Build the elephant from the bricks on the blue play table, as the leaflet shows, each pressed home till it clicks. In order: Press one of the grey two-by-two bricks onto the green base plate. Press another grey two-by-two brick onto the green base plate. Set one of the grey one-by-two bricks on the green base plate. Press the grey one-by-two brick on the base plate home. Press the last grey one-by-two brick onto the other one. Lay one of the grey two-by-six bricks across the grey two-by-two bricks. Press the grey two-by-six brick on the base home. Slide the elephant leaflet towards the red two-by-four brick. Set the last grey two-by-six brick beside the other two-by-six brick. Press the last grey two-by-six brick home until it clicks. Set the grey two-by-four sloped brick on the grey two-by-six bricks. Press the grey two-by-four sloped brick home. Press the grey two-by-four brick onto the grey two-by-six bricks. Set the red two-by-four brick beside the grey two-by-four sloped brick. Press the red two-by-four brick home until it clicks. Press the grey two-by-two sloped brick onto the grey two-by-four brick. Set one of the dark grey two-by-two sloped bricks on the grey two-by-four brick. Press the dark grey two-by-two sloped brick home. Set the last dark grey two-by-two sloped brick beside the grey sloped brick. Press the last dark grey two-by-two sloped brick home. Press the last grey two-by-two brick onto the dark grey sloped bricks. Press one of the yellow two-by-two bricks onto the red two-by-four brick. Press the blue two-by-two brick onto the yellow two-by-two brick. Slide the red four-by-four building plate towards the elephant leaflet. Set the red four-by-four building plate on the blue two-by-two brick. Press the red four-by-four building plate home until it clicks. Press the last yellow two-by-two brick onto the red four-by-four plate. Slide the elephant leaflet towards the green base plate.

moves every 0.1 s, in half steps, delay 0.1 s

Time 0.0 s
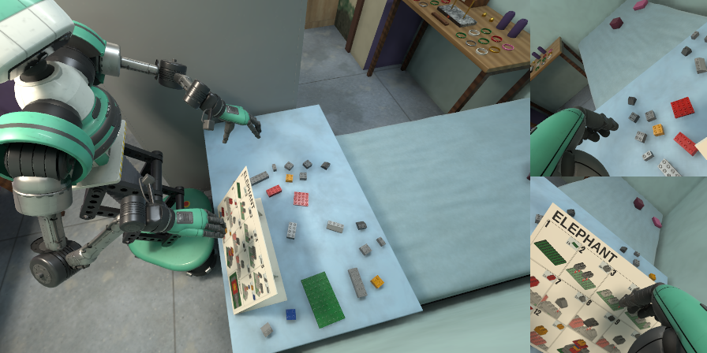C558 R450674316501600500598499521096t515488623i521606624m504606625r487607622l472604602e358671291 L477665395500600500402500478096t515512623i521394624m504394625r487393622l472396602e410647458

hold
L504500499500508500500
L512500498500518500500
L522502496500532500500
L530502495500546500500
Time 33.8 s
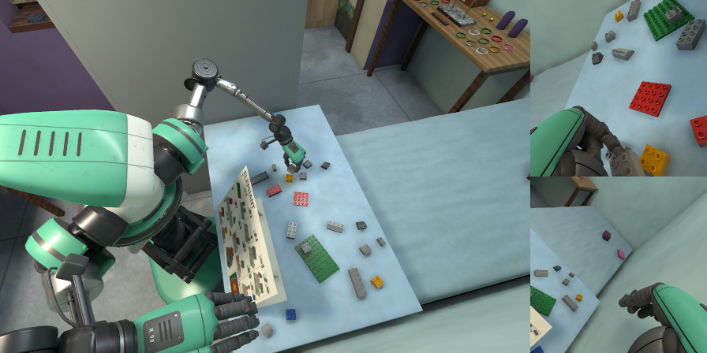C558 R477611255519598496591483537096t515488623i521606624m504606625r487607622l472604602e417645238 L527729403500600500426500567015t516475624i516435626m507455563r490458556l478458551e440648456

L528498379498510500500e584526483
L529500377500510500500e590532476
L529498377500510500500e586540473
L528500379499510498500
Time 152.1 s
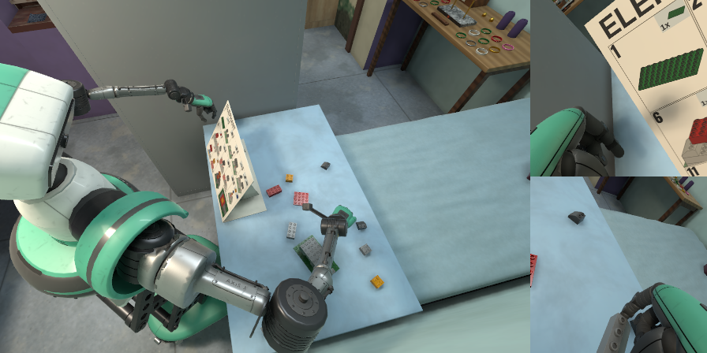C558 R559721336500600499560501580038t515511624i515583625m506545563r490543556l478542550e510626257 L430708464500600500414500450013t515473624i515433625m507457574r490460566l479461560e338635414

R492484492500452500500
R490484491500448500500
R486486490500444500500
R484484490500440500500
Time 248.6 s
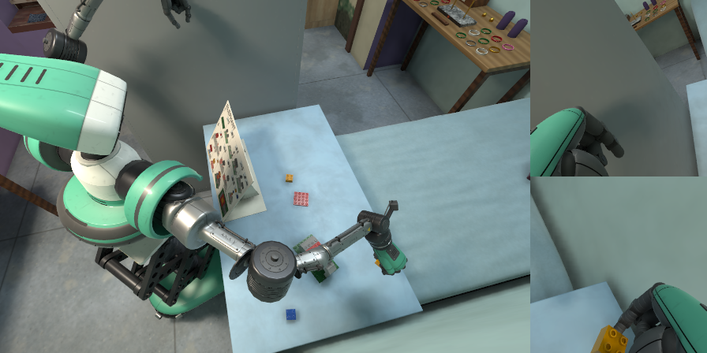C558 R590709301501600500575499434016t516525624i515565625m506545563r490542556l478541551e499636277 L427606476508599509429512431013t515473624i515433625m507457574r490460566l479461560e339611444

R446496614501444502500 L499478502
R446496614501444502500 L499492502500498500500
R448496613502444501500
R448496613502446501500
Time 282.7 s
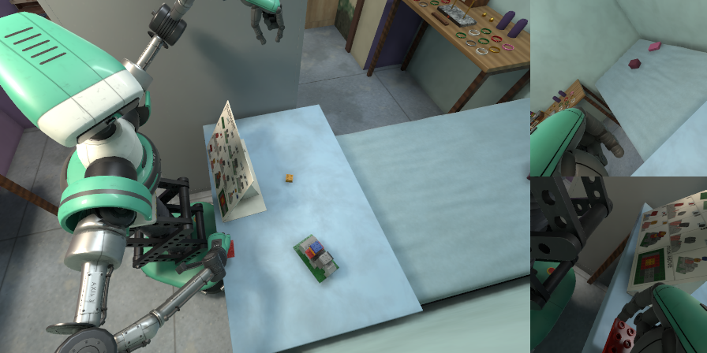C558 R454730316500600500487500599039t515510624i515582625m506545563r490543556l478541551e416634240 L502600432512599502401512496013t515473624i515433625m507457574r490460566l479461560e418607468

R615450507500546500500
R617454506500546500500
R615458507500546500500
R618462508500548500500
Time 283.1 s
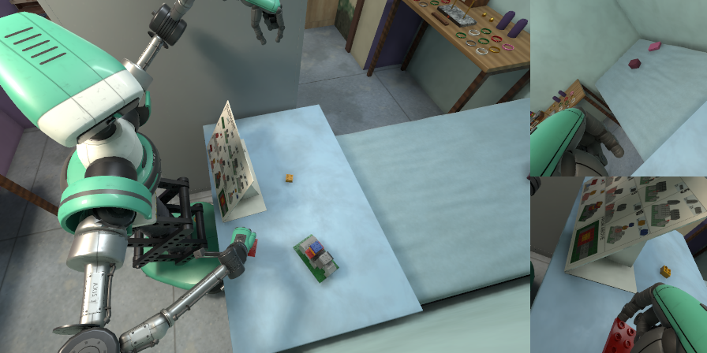C558 R476719317499600500518500598039t515510624i515582625m506545563r490543556l478541551e420637240 L502600432512599502401512496013t515473624i515433625m507457574r490460566l479461560e418608468

R620468507500548500500
R621474506499548498500
R622482508499546498500
R622488508499546498500
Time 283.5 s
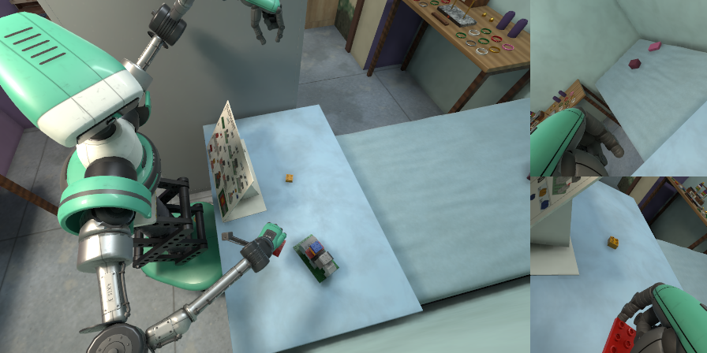C558 R498713318499600501546500589039t515510624i515582625m506545563r490543556l478541551e429646244 L502600432512599502401512496013t515473624i515433625m507457574r490460566l479461560e418608468

R621490509499546498500
R612494507499544498500
R598496506499538498500
R576504504497528499500
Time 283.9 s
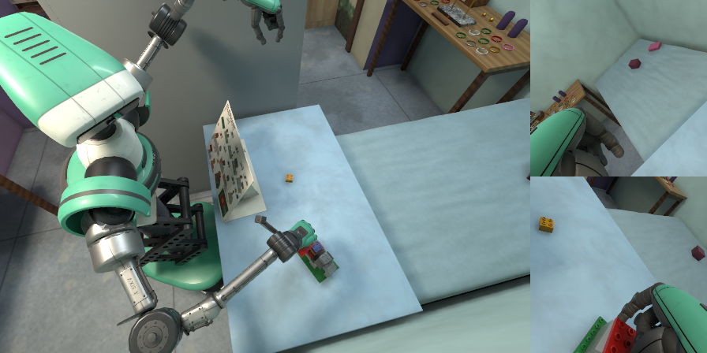C558 R523710319499600501572500569039t515510624i515582625m506545563r490543556l478541551e441657252 L502600432512599502401512496013t515473624i515433625m507457574r490460566l479461560e418608468

R550514503497518499500
R526516501e515504514
R509510499
hold
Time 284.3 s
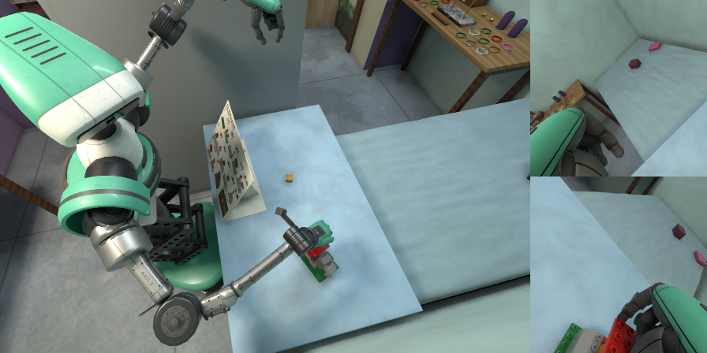C558 R537712320499600501584501555039t515510624i515582625m506545563r490543556l478541551e448661259 L502600432512599502401512496013t515473624i515433625m507457574r490460566l479461560e418608468

R498500501499500498500
R498500501
Rt500526496
R499504498
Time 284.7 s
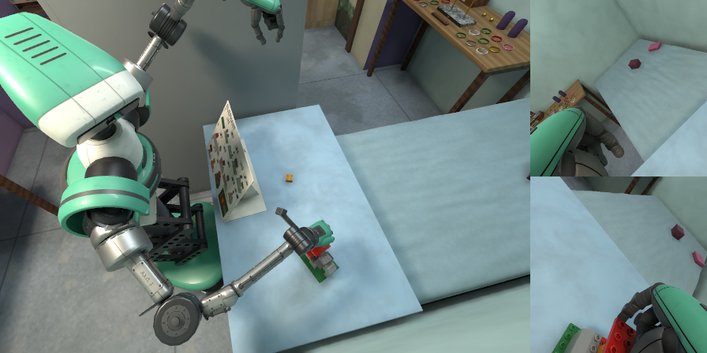C558 R538712320500600500584500555039t515510624i515582625m506545563r490543556l478541551e448660259 L502600432512599502401512496013t515473624i515433625m507457574r490460566l479461560e418608468

R499510498501500497500
R499516498501498497500
R497516499499496498500
R500514500
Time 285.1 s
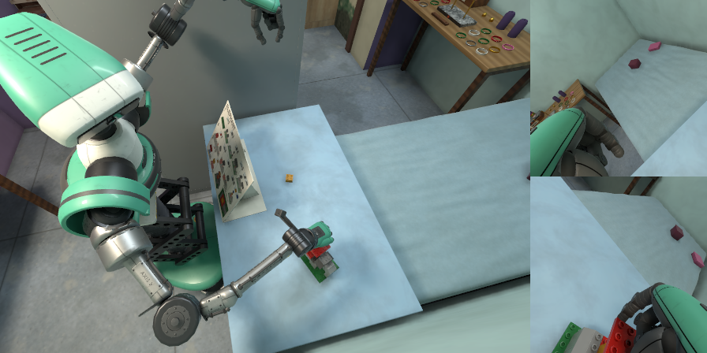C558 R537714319501600500583499555039t514510624i515582625m506545563r490543556l478541551e448661258 L502600432512599502401512496013t515473624i515433625m507457574r490460566l479461560e418608468

R500510500499498498500
R500506500
R498502501
R498502501
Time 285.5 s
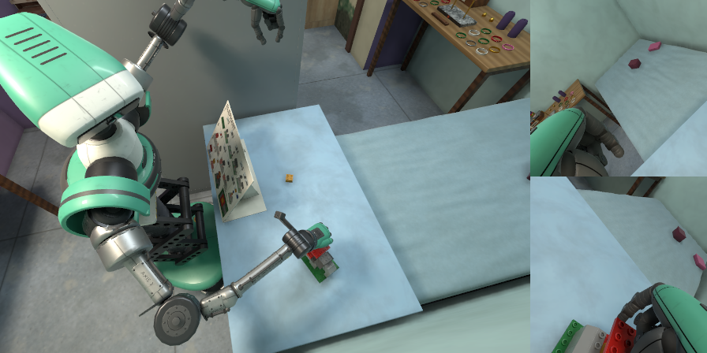C558 R538716319501600500582499557039t514510624i515582625m506545563r490543556l478541551e448661258 L502600432512599502401512496013t515473624i515433625m507457574r490460566l479461560e418608468

R500504500
hold
hold
hold
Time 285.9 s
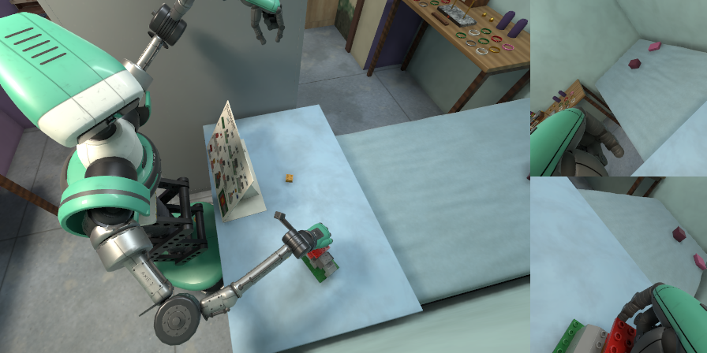C558 R538717319502600500582499557039t514510624i515582625m506545563r490543556l478541551e448662259 L502600432512599502401512496013t515473624i515433625m507457574r490460566l479461560e418608468

Rt501513499i501487499
Rt500499500i500499500
Ri500501500
R500496500t500499500i500501500
R498476501t500499500i500502500
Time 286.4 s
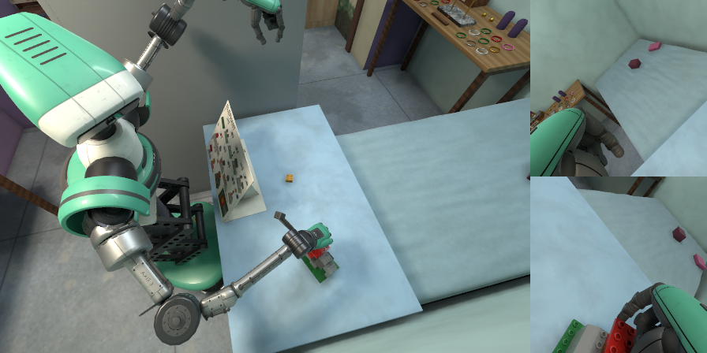C558 R538717319502600500582499557041t514508624i515583625m506545563r490543556l478541551e448662259 L502600432512599502401512496013t515473624i515433625m507457574r490460566l479461560e418608468

R504458500t500498500i500502500
R534462503t500493500i500507500m500499504r500500503l500499501
R561482506501502502500t500495500i500505500m500499507r500499504l501498505
R563500510m500498508r500498507l500499504
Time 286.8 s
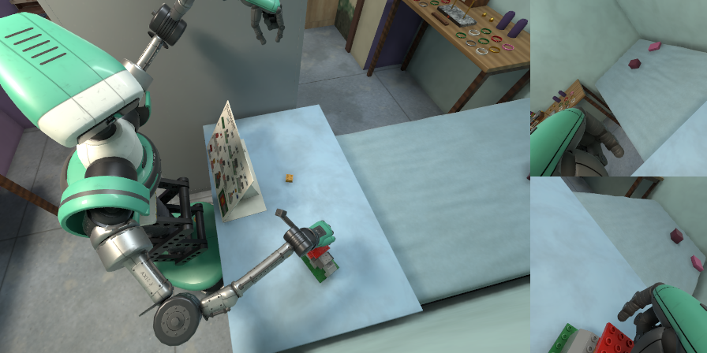C558 R538712319502600500582499557044t514506624i515586625m506545563r490543556l478541551e449661260 L502600432512599502401512496013t515473624i515433625m507457574r490460566l479461560e418608468

R547508505499500503500t501500500m500500506l500499503
R523514503m500500504r500501503l500500502
R507520500r500500502
R499526498m500500502r500500502l501500502
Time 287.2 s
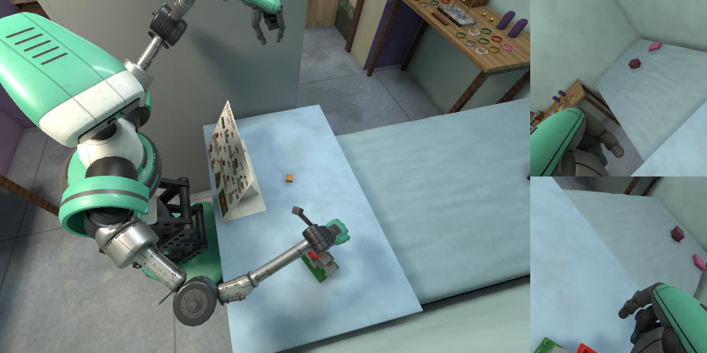C558 R550712321499600500583501556050t515502624i515590625m506543572r490541563l478540556e456663268 L502600432512599502401512496013t515473624i515433625m507457574r490460566l479461560e418608468

R497526499r500499503
R497524499r500500502l500500502
R499524498r500499501l500500502
Rt501501500
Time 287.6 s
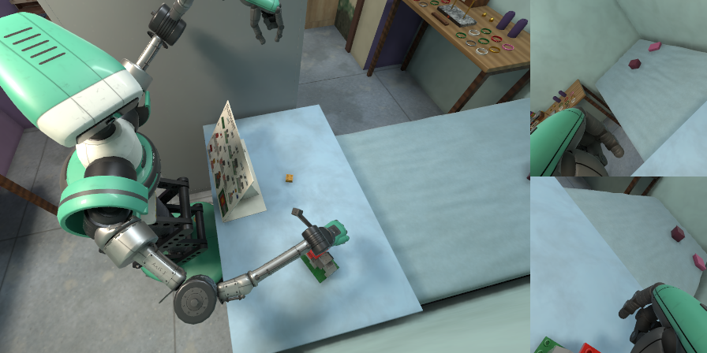C558 R550715321500600500583500556050t514502624i515590625m506543574r490541566l479540558e456664269 L502600432512599502401512496013t515473624i515433625m507457574r490460566l479461560e418608468

R498518497
R497502495
R498484497
R499470498t501500501
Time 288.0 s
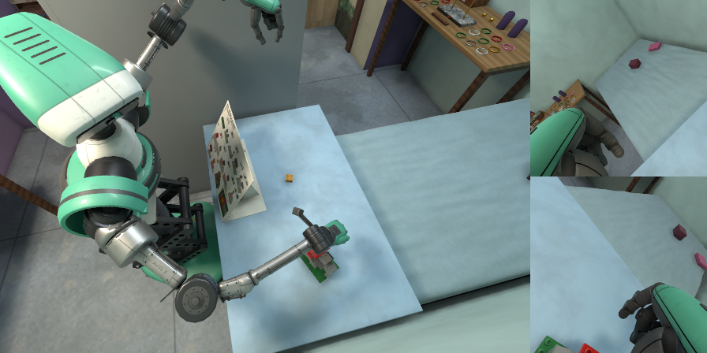C558 R550715321499600499582502557049t514504624i515590625m506543574r490540566l479539559e457664269 L502600432512599502401512496013t515473624i515433625m507457574r490460566l479461560e418608468

R493464495
R463478475
R438494457
R448502463t500499500
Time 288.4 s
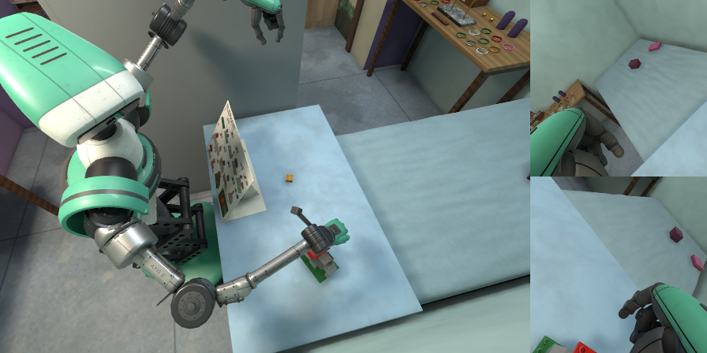C558 R547710319500600500583500556049t515503625i515590625m506543574r490540566l479539559e454662265 L502600432512599502401512496013t515473624i515433625m507457574r490460566l479461560e418608468

hold
hold
hold
hold
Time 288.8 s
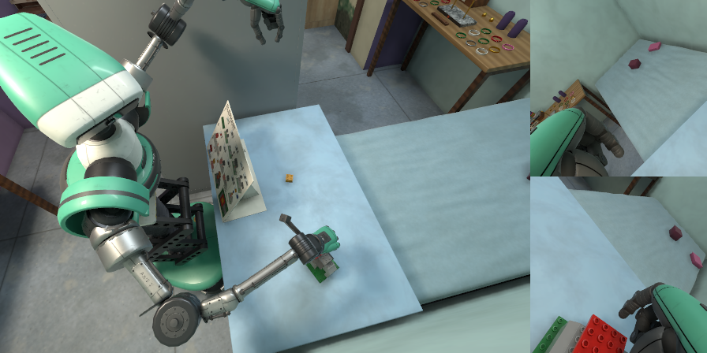C558 R541710314500600500583500556049t515503625i515590625m506543574r490540566l479539559e448661259 L502600431512599502401512496013t515473624i515433625m507457574r490460566l479461560e418608468

hold
R499498498
R499498498
hold
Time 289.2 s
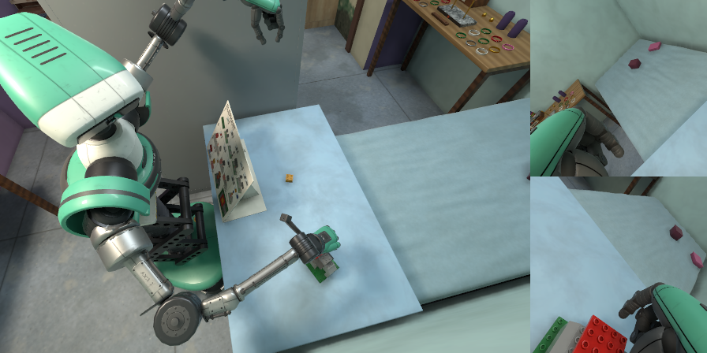C558 R541710314500600500583500556049t515503625i515590625m506543574r490540566l479539559e449661259 L502600432512599502401512496013t515473624i515433625m507457574r490460566l479461560e418608468

hold
hold
R493496520500494500500i500497500e504496502
R489492545500488500500t500502499i500495500e510498510
R483486579500480500500i500495500e520506523
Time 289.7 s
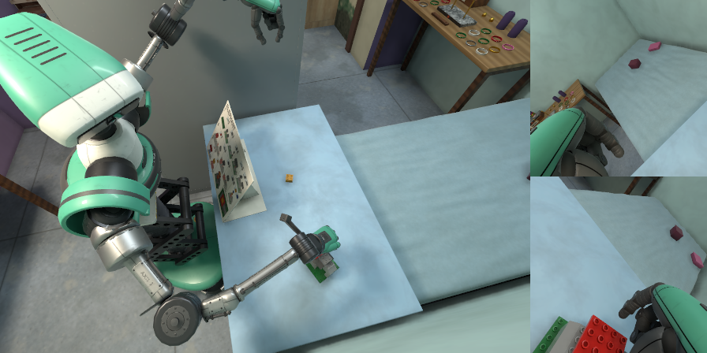C558 R540710315500600500582500557049t515503625i515590625m506543574r490540566l479539559e449660259 L502600432512599502401512496013t515473624i515433625m507457574r490460566l479461560e418608468

R479482600500474500500t500503500i500496500e529510534
R475480616500470500500t500505500e535512544
R474480623502468499500t500508500i500493500m500500499r500500499e539512551
R472488627500468500500t500501500i500499500m500501500r499500500
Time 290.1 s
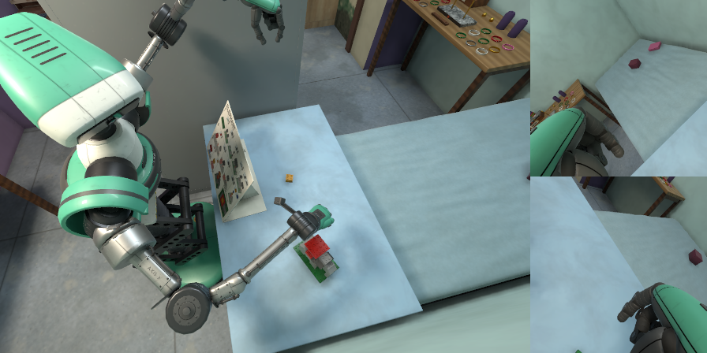C558 R537706334500600500571500570043t515506624i515584625m506543574r490540566l479539559e454662265 L502600432512599502401512496013t515473624i515433625m507457574r490460566l479461560e418608468

R471500625500468500500t500503500i500497500m500501500
R472518623500468500500t500499500i500503500m500500501r500500501
R472538620500466500500
R474552614502466499500
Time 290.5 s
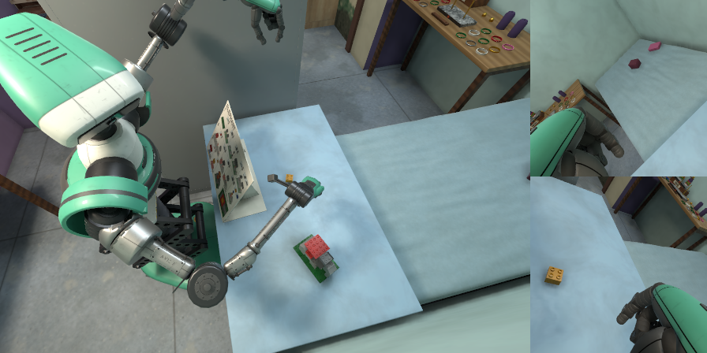C558 R531707360500600500553500585038t515510624i515582625m506544574r490540566l478540559e462665279 L502600432512599502401512496013t515473624i515433625m507457574r490460566l479461560e418608468

R476560611502468499500
R476566606502468499500e513522590
R475566605500470500500e508518594
R478560594500472500500e502516591
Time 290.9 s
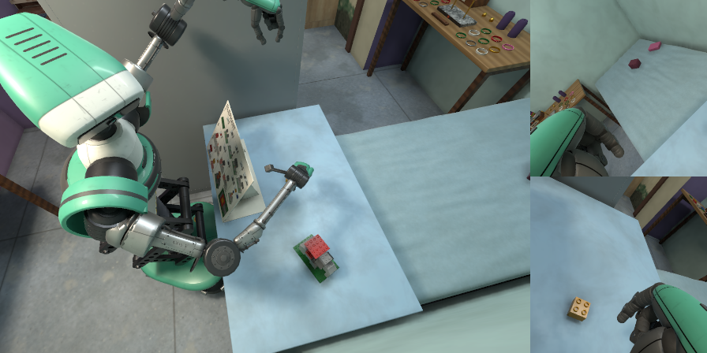C558 R527719383500600500531500595039t515509624i515584625m506544575r490540566l479540559e467671297 L502600432512599502401512496013t515473624i515433625m507457574r490460566l479461560e418608468

R481556578502476499500e499516582
R488546551502484499500
R494536529502492499500
R497520511
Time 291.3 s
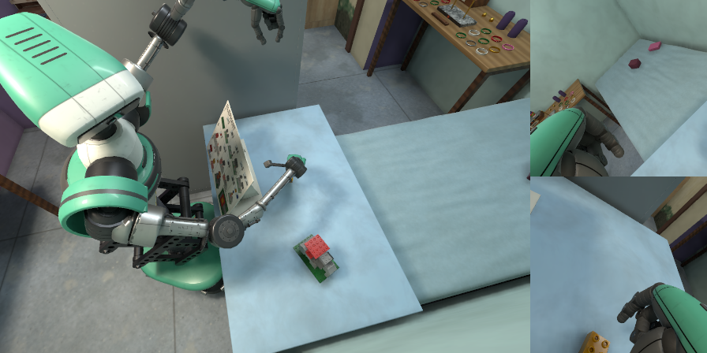C558 R523729399500600500516500599039t515509624i515584625m506544575r490540566l479540559e467674314 L502600432512599502401512496013t515473624i515433625m507457574r490460566l479461560e418608468

R499506503
hold
hold
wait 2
R500498500500498500500
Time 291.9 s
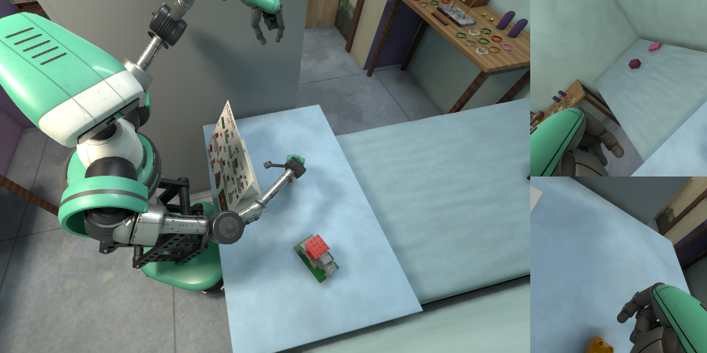C558 R523733401500600500514500599039t515509624i515584625m506544575r490540566l479540559e466675316 L502600432512599502401512496013t515473624i515433625m507457574r490460566l479461560e418608468

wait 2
R500500500
hold
R502500499t500503500i500497500
R500504493500502500500t500505500i500495500
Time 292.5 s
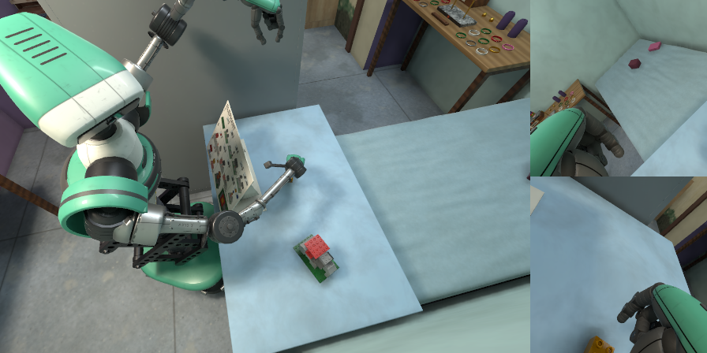C558 R523733401500600500513500599039t515509624i515584625m506544575r490540566l479540559e466674316 L502600432512599502401512496013t515473624i515433625m507457574r490460566l479461560e418608468

R500508488500504500500t500505500i500495500
R500516488t500504500i500495500
R500522496t500504500i500495500
R500526500
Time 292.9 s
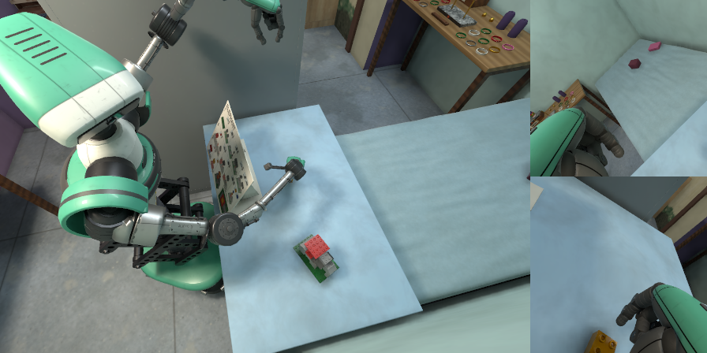C558 R523735400500600500515500599032t515514624i515578625m506544575r490540566l479540559e466675315 L502600432512599502401512496013t515473624i515433625m507457574r490460566l479461560e418608468

R498526501t500504500
R498520501t501506499i501493499m500500499r500500499
R499512498t500501500i500499500
Ri500501500
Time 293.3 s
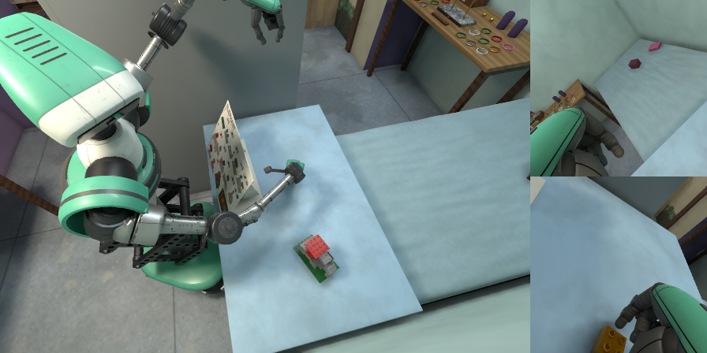C558 R523739400500600500515500599027t515518624i515575625m506544575r490540566l479540559e465677317 L502600432512599502401512496013t515473624i515433625m507457574r490460566l479461560e418608468

Rt499499500
Rm500500501
Rr500500501
Rt500502500i500497500
Rt500508500i500492500
Rt500501500i500498500
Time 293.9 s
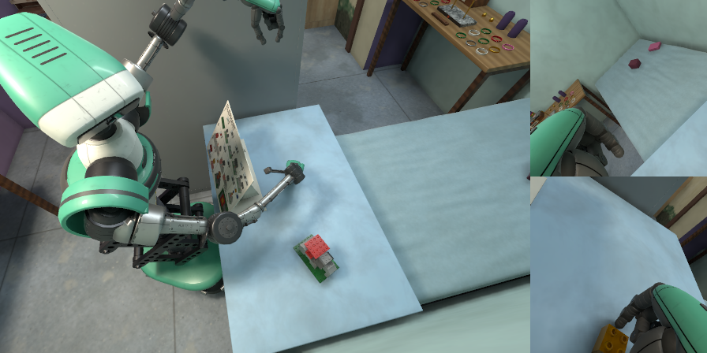C558 R523740399500600500515500599025t515520624i515574625m506544575r490540566l479540559e465677317 L502600432512599502401512496013t515473624i515433625m507457574r490460566l479461560e418608468

Rt501509499i501492499m500500498r500501498l500500499
Rt500502500i500497500m500500499r500501500l500499500
Ri499496500
Rt500503500i500495499r500499500
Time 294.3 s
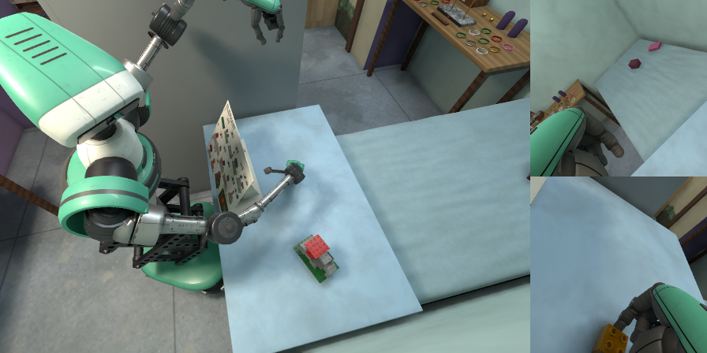C558 R523740399500600500515500599017t515525624i516569625m506543573r490541566l478539559e465677317 L502600432512599502401512496013t515473624i515433625m507457574r490460566l479461560e418608468

Rt501513497i502486496m500500498r500500497l501501498
Rt502521494i503479493m500500497
Rt502521493m500500497r500500497l501501497
Rt502523493i503479493m500500497r500500497l501500498
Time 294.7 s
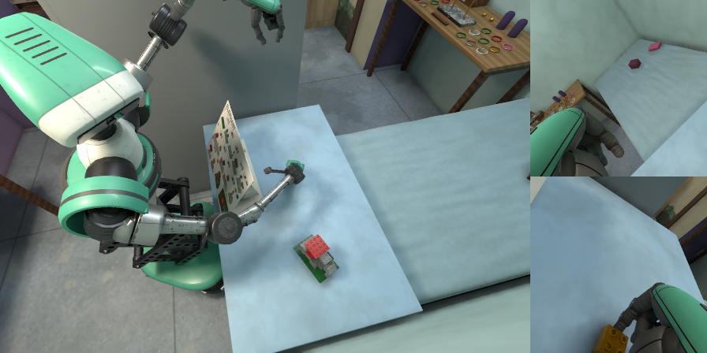C558 R523740399500600500515500599015t515526624i515567625m506544571r490541563l479540558e465677317 L502600432512599502401512496013t515473624i515433625m507457574r490460566l479461560e418608468

Rm500500497l500500498
Rt502522494m500500497r500500497l500500498
Rm500500497r500500497l500500498
hold
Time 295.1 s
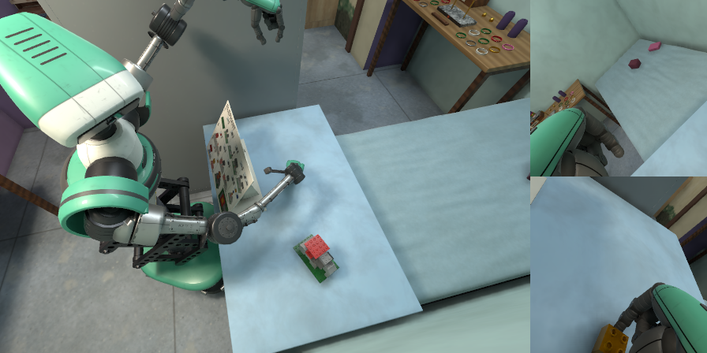C558 R523740399500600500515500599014t515526624i515567625m507544568r490540560l479540555e465677317 L502600432512599502401512496013t515473624i515433625m507457574r490460566l479461560e418608468

Rm500500497r500501497l500501498
hold
hold
R500476500m500501498r499501499l500501498
R501452495500502500500
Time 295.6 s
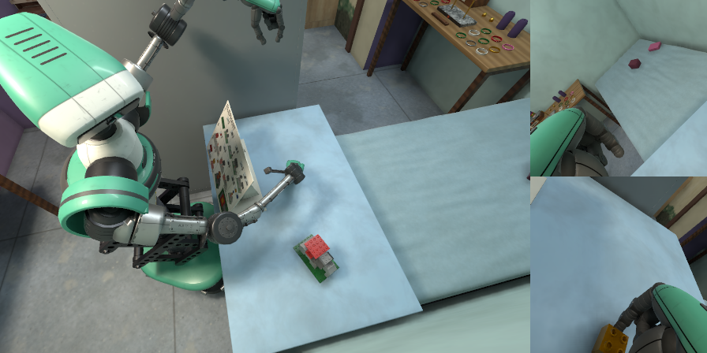C558 R523740399500600500515500599014t515526624i515567625m507544565r490541557l479541553e465677317 L502600432512599502401512496013t515473624i515433625m507457574r490460566l479461560e418608468

R509432464499510498500
R514428432498520501500r500501499
R522430402498528501500e503476397
R524438389501534502500e494474395
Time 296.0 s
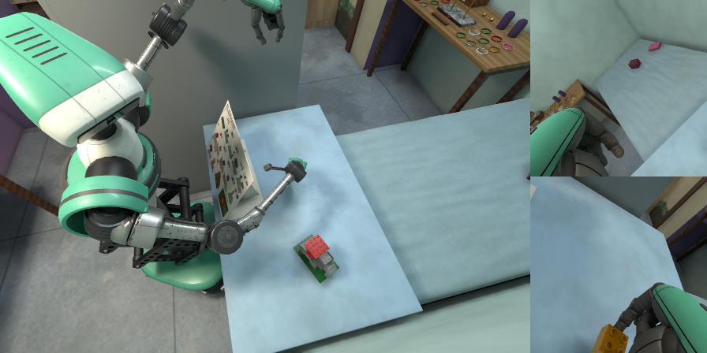C558 R524730395501600500519500598015t515526624i515567625m507545563r490542557l478541551e466674307 L502600432512599502401512496013t515473624i515433625m507457574r490460566l479461560e418608468

R527444383501534502500e487474397
R526446381501534502500
R527452378498534501500
R527458376498536501500
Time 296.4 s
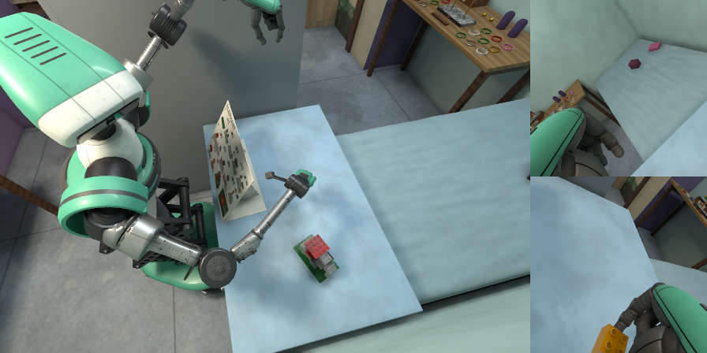C558 R529716369500600500544499590015t515526624i515567625m507545563r490542556l478542551e464669285 L502600432512599502401512496013t515473624i515433625m507457574r490460566l479461560e418608468

R529468375498534501500
R528474373500534500500
R528480373500534500500e463472436
R528484373500534500500e465470444
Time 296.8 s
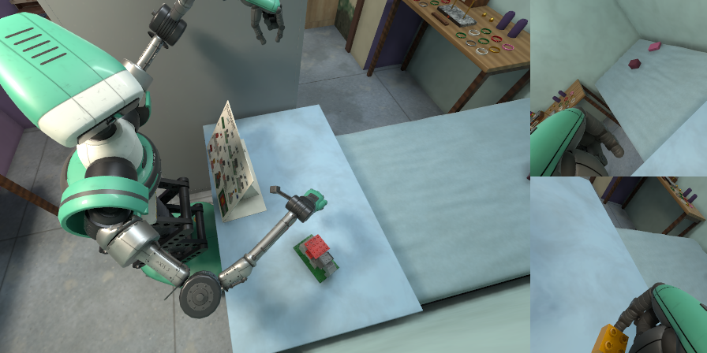C558 R534710347500600500562500578015t515526624i515567625m507545563r490542556l478542551e457665270 L502600432512599502401512496013t515473624i515433625m507457574r490460566l479461560e418608468

R525490384499530503500
R520496403499526503500
R516506431500518500500
R510512457499510498500
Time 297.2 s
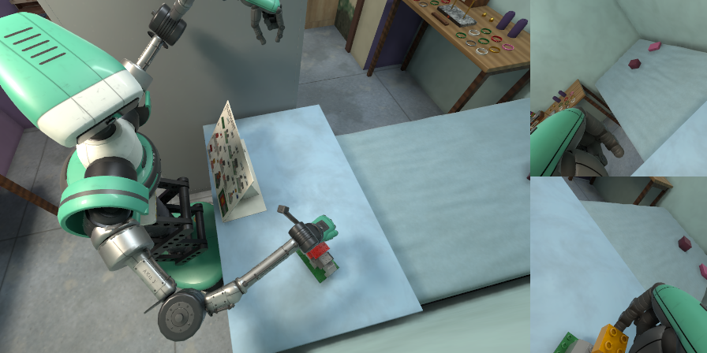C558 R539707322499600500579500562015t515526624i515567625m507545563r490542556l478542551e450660260 L502600432512599502401512496013t515473624i515433625m507457574r490460566l479461560e418608468

R504512479
hold
hold
hold
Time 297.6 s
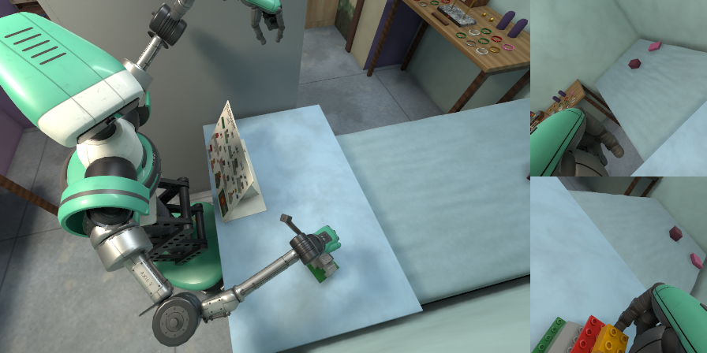C558 R541709314500600500582500557015t515526624i515567625m507545563r490542556l478542551e448660258 L502600432512599502401512496013t515473624i515433625m507457574r490460566l479461560e418608468

hold
hold
R498498501
hold
R498500501500502500500
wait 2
R500502500
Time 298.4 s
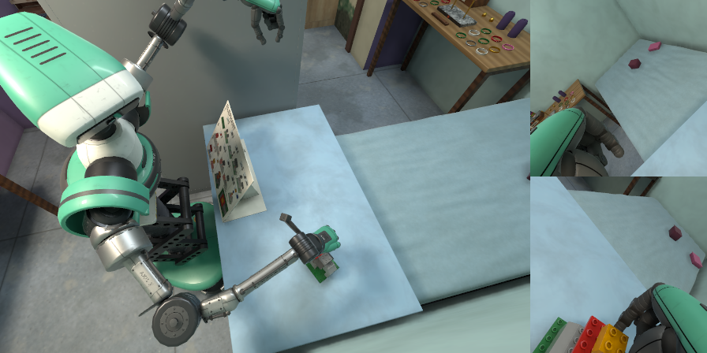C558 R541709314500600500583500556015t515526624i515567625m507545563r490542556l478542551e448660258 L502600432512599502401512496013t515473624i515433625m507457574r490460566l479461560e418608468

R500508500t501522493r500501500
R500510500501500502500
R500510500
R500508500
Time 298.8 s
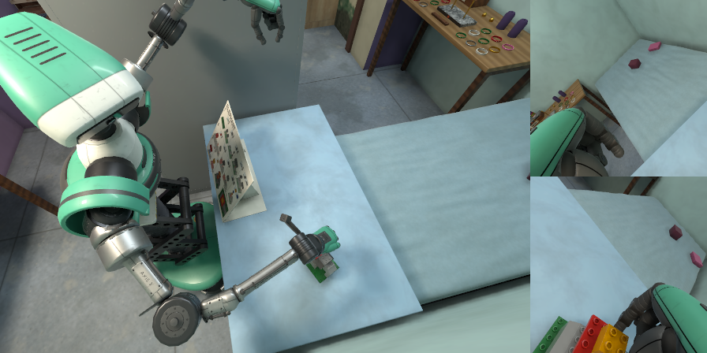C558 R541710314500600500583500556015t514526624i515567625m507545563r490543556l478542551e448660259 L502600432512599502401512496013t515473624i515433625m507457574r490460566l479461560e418608468

R500508500
R500506500
R500506500
R498504501
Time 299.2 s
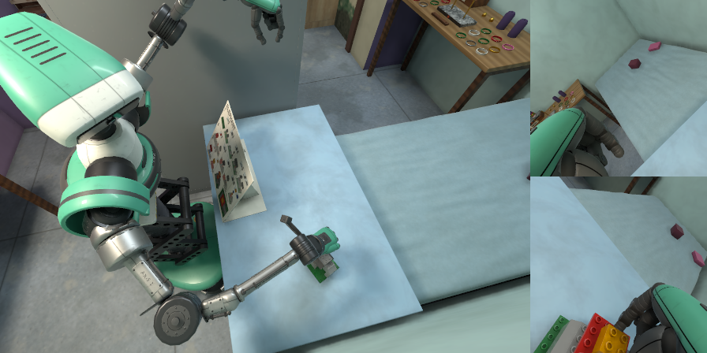C558 R541712314499600501583500556015t514526624i515567625m507545563r490543556l478542551e449661259 L502600432512599502401512496013t515473624i515433625m507457574r490460566l479461560e418608468

R498504501
hold
R500504500
hold
